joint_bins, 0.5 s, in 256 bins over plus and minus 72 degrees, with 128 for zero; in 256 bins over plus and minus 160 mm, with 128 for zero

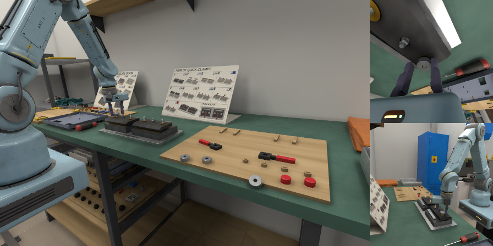R joints -19 30 1 119 -11 36 -53, 471 150 83, 1 0 -100, -91 41 -1, 37. Torso joints 538. Base. Camera -61 -630 267, 79 55 -28, 56 -83 -6

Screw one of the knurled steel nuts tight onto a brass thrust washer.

131 133 129 118 127 134 124 130 128 128 128 128
